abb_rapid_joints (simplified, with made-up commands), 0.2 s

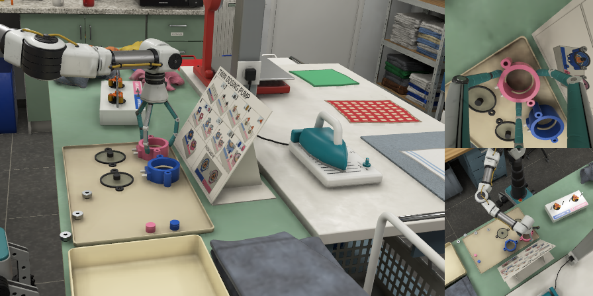R joints 71 57 -76 73 -100 85 -97, 585 -386 42, 0 0 -100, 38 -93 0, 88, tips 0 -49 199, 44 26 199, -45 26 200. Torso joints 416. Base. Camera 61 -1924 752, 41 82 -40, 91 -42 7
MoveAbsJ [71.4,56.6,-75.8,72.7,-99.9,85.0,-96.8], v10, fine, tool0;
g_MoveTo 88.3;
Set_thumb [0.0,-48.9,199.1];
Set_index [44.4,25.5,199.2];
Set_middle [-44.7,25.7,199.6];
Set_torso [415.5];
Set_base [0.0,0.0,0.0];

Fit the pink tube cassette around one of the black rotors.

MoveAbsJ [72.9,57.0,-75.3,73.7,-99.5,87.2,-93.4], v80, fine, tool0;
g_MoveTo 73.6;
Set_thumb [0.0,-40.8,198.6];
Set_index [32.5,19.2,198.4];
Set_middle [-33.4,19.3,198.8];
Set_base [0.1,0.1,0.0];
